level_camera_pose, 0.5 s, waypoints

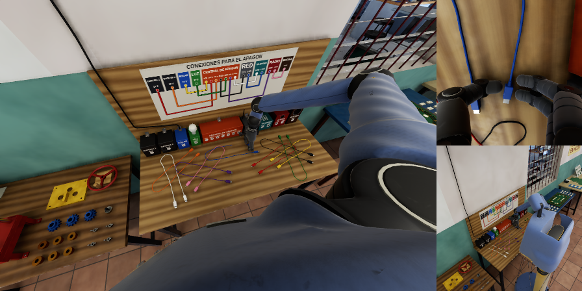R 221 883 635, 2 100 0, -7 0 100, 23, tips 0 -23 159, 15 22 160, -15 22 160. Base. Head -20 54. Camera 885, 0 81 58, 100 0 0
R555721409502600500493500600023t500500500i500500500m500500500 B500500500 E500500

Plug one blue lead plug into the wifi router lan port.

R555721409502600500493501600012t500504500i500495500m500493500
